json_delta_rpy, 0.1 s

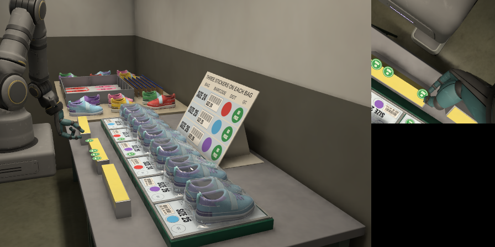R 274 226 48, 88 -21 -42, -40 9 -91, 4, tips 13 27 104, 13 51 105, 5 37 62. Base. Camera 167 -1128 505, 35 89 -30, 93 -36 1

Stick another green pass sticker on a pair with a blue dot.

{"arm": {"position": {"x": 0.2, "y": 0.3, "z": -1.3}, "grip": 0.04}}
